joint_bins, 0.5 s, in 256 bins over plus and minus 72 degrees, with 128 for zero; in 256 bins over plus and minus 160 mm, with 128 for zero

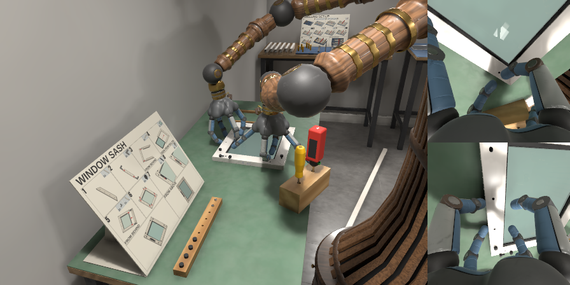R joints 20 78 -114 70 99 -70 -80, 697 -76 30, -23 3 -97, -60 78 17, 80, tips 0 -51 178, 48 0 178, 0 49 179, -50 -1 179. L joints 41 70 -115 115 60 -78 158, 514 96 41, 0 0 -100, -25 -97 0, 19, tips 0 19 163, 146 0 158, 0 -20 163, -146 0 157. Torso joints 466. Base. Camera 442 1147 653, 23 -86 -46, -97 -23 -6

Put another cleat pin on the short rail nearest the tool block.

136 137 130 145 128 126 133 110 128 127 128 131 128 128 128 130 128 126 128 128 128 130 131 131 131 125 128 29 128 130 128 128 128 128 128 128 128 128 128 128 128 128 128 128
